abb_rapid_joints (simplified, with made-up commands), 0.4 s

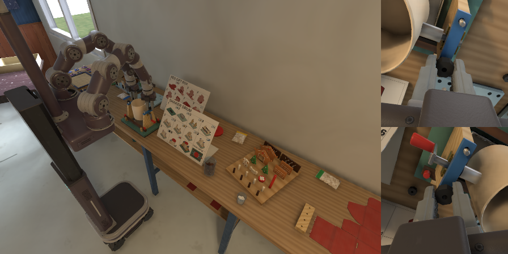R joints -21 50 16 86 0 28 164, 472 -34 180, 0 0 -100, -58 81 0, 22. L joints -5 44 23 89 -1 25 -164, 473 155 180, 0 1 -100, -17 99 1, 22. Torso joints 919. Base. Camera -209 -1006 993, 57 49 -65, 66 -76 0
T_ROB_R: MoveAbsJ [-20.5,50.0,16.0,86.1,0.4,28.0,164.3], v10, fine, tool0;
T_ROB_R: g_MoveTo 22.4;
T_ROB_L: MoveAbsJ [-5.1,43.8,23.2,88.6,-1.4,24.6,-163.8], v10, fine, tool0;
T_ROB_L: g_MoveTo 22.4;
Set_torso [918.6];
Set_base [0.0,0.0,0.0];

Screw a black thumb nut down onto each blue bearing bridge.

T_ROB_R: MoveAbsJ [-20.8,49.7,16.5,85.7,-0.1,28.3,121.9], v10, fine, tool0;
T_ROB_R: g_MoveTo 38.1;
T_ROB_L: MoveAbsJ [-4.8,43.7,23.6,88.1,-0.4,25.1,-121.1], v10, fine, tool0;
T_ROB_L: g_MoveTo 38.1;
